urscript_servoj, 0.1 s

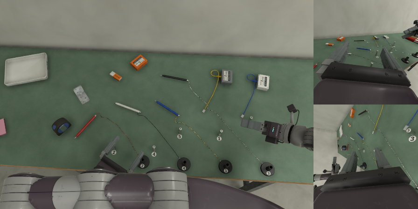R joints 3 30 61 77 -89 -57 -104, 427 -20 1011, 18 83 -53, 37 -55 -75, 53. L joints 110 80 -2 126 -120 -74 156, 192 367 1035, 97 -23 -7, -23 -97 -6, 94. Torso joints 862. Camera -10 176 1922, 40 15 -90, 33 -94 -2
servoj([0.0526, 0.5203, 1.0661, 1.3461, -1.5452, -0.9963, -1.8223]) # right
rq_move(111) # right
servoj([1.9278, 1.3886, -0.0292, 2.1918, -2.0923, -1.2832, 2.7227]) # left
rq_move(0) # left
set_torso([0.862])

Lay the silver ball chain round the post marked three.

servoj([-0.0014, 0.5066, 1.1701, 1.2512, -1.4162, -0.9103, -2.1743]) # right
